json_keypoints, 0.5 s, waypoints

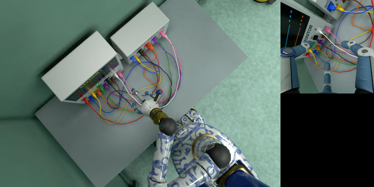R 509 91 222, 73 1 -69, -69 0 -73, 80, tips 0 -48 147, 41 24 147, -41 24 147. Base. Camera 454 126 1274, 6 -5 -100, -66 -75 0
{"arm": {"points": [422.1, 89.4, 304.4, 543.8, 90.9, 258.4, 474.9, 90.6, 185.5], "thumb": [0.0, -48.5, 146.7], "index": [41.4, 24.3, 146.6], "middle": [-41.3, 24.2, 146.9]}, "base": [0.0, 0.0, 0.000]}

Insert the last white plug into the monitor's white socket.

{"arm": {"points": [419.0, 88.5, 312.6, 539.4, 89.3, 263.1, 467.6, 88.9, 191.9], "thumb": [0.0, -48.8, 146.8], "index": [41.8, 24.7, 146.7], "middle": [-41.8, 24.6, 146.9]}, "base": [0.1, 0.0, 0.000]}
